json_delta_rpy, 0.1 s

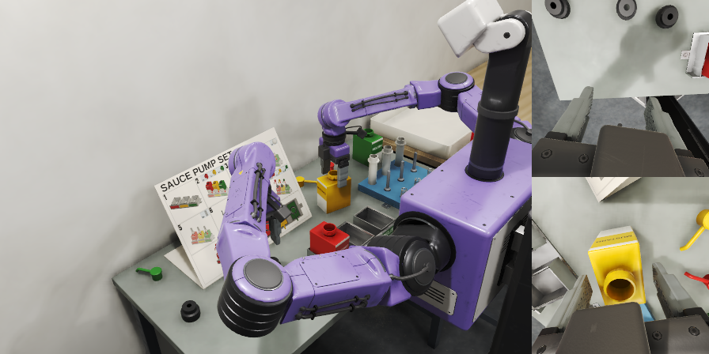R 547 -164 105, 0 0 -100, 95 -30 0, 80. L 387 290 219, 0 0 -100, -26 -97 0, 68. Base. Camera -245 817 925, 63 -56 -54, -69 -72 -7

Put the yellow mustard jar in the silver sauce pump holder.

{"right": {"position": {"x": -0.8, "y": 0.0, "z": -4.3}, "rotation": {"roll": -0.1, "pitch": 0.1, "yaw": 0.0}, "grip": 0.59}}
